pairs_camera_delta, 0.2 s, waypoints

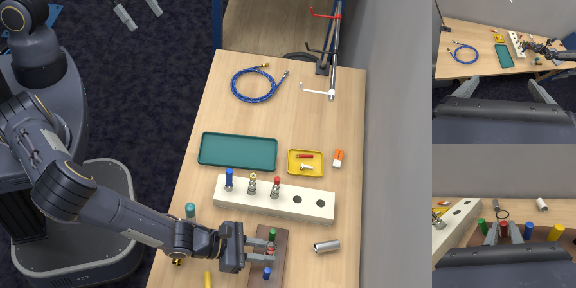R 126 258 1151, 94 19 28, 1 81 -59, 24. L -188 -335 1292, 58 79 18, -47 51 -72, 110. Camera 1135, 0 -59 -81

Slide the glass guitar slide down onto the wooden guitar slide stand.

R: position x=+0 y=+4 z=+4 grip=-9 | L: position x=+0 y=+0 z=+0 rotation rx=+0.0 ry=+0.1 rz=+0.0
